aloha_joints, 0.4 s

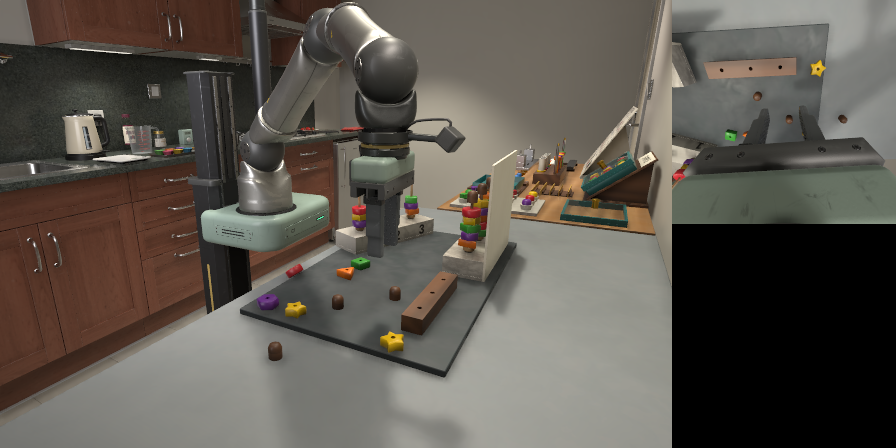R joints 19 46 -33 70 24 71 -52, 545 -376 124, -1 1 -100, 1 -100 -1, 42. Torso joints 501. Base. Camera 761 -892 314, -47 84 -28, 87 49 -2
[0.324, 0.804, -0.573, 1.218, 0.426, 1.247, -0.904, 0.39, 0.501, 0.000, 0.000, 0.000]

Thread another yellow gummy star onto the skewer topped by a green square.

[0.473, 1.051, -0.521, 0.861, 0.465, 1.323, -0.894, 0.39, 0.501, 0.000, 0.000, 0.000]
